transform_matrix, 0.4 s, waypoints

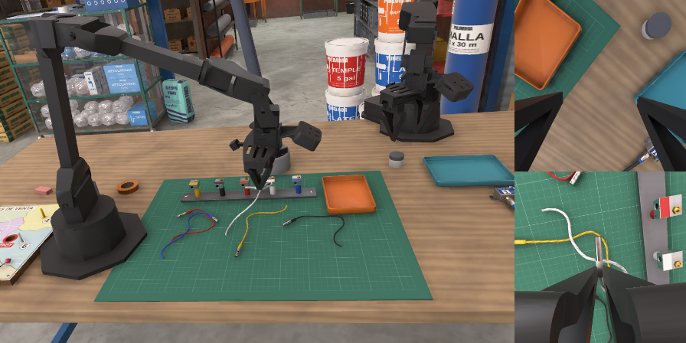R 196 -135 85, -12 -2 -99, -76 65 8, 4. L 281 177 139, -4 -2 -100, -4 100 -2, 66. Camera 812 -440 484, -79 38 -47, 48 87 -9
right matrix: -0.640 -0.759 -0.119 0.196 -0.763 0.646 -0.016 -0.135 0.089 0.080 -0.993 0.085; gripper: 0.004
left matrix: -0.999 -0.035 -0.037 0.281 -0.034 0.999 -0.024 0.177 0.038 -0.022 -0.999 0.139; gripper: 0.066

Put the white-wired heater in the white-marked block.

right matrix: -0.983 -0.146 -0.109 0.198 -0.149 0.989 0.019 -0.136 0.105 0.035 -0.994 0.107; gripper: 0.000
